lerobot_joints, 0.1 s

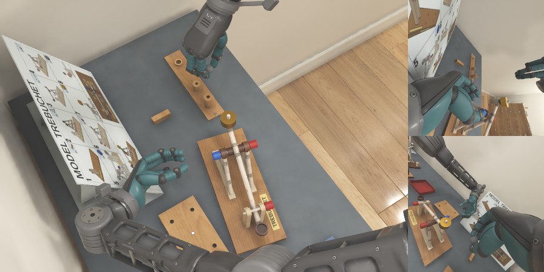R joints 73 36 -76 101 80 -60 -5, 527 -15 271, 0 0 -100, 39 92 0, 13, tips 15 32 124, 24 60 125, 7 60 125, -10 43 55. L joints 48 26 -46 40 120 -96 6, 525 165 164, -77 -64 -1, -56 66 50, 30, tips 15 -24 124, 24 -69 125, 7 -70 125, -10 -40 66. Torso joints 473. Base. Camera 288 535 1108, 20 -42 -89, -93 -36 -4
{"right_j1.pos": 73.5, "right_j2.pos": 35.8, "right_j3.pos": -76.0, "right_j4.pos": 100.7, "right_j5.pos": 80.4, "right_j6.pos": -59.5, "right_j7.pos": -4.9, "right_grip.pos": 13, "right_thumb_x.pos": 15.2, "right_thumb_y.pos": 31.9, "right_thumb_z.pos": 123.7, "right_index_x.pos": 23.9, "right_index_y.pos": 59.5, "right_index_z.pos": 124.9, "right_middle_x.pos": 6.6, "right_middle_y.pos": 59.9, "right_middle_z.pos": 125.1, "right_ring_x.pos": -10.0, "right_ring_y.pos": 42.8, "right_ring_z.pos": 55.3, "left_j1.pos": 47.9, "left_j2.pos": 25.8, "left_j3.pos": -46.5, "left_j4.pos": 39.7, "left_j5.pos": 119.6, "left_j6.pos": -96.3, "left_j7.pos": 5.5, "left_grip.pos": 32, "left_thumb_x.pos": 15.5, "left_thumb_y.pos": -24.1, "left_thumb_z.pos": 123.9, "left_index_x.pos": 24.1, "left_index_y.pos": -69.2, "left_index_z.pos": 125.2, "left_middle_x.pos": 6.8, "left_middle_y.pos": -69.6, "left_middle_z.pos": 125.3, "left_ring_x.pos": -10.0, "left_ring_y.pos": -40.3, "left_ring_z.pos": 66.0, "t1.pos": 472.5, "forward.pos": 0.0, "left.pos": 0.0, "turn_left.pos": 0.0}

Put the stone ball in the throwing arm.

{"right_j1.pos": 75.6, "right_j2.pos": 32.4, "right_j3.pos": -78.1, "right_j4.pos": 105.4, "right_j5.pos": 76.4, "right_j6.pos": -60.1, "right_j7.pos": 4.7, "right_grip.pos": 0, "right_thumb_x.pos": 15.9, "right_thumb_y.pos": 42.1, "right_thumb_z.pos": 120.6, "right_index_x.pos": 22.8, "right_index_y.pos": 53.9, "right_index_z.pos": 123.1, "right_middle_x.pos": 6.3, "right_middle_y.pos": 54.2, "right_middle_z.pos": 122.9, "right_ring_x.pos": -9.9, "right_ring_y.pos": 42.8, "right_ring_z.pos": 55.3, "left_j1.pos": 47.9, "left_j2.pos": 25.7, "left_j3.pos": -46.5, "left_j4.pos": 39.5, "left_j5.pos": 119.6, "left_j6.pos": -96.3, "left_j7.pos": 5.4, "left_grip.pos": 32, "left_thumb_x.pos": 15.5, "left_thumb_y.pos": -24.2, "left_thumb_z.pos": 123.9, "left_index_x.pos": 23.3, "left_index_y.pos": -69.9, "left_index_z.pos": 124.8, "left_middle_x.pos": 6.8, "left_middle_y.pos": -70.3, "left_middle_z.pos": 125.1, "left_ring_x.pos": -10.0, "left_ring_y.pos": -40.1, "left_ring_z.pos": 65.8, "t1.pos": 473.2, "forward.pos": 0.1, "left.pos": -0.1, "turn_left.pos": 0.0}
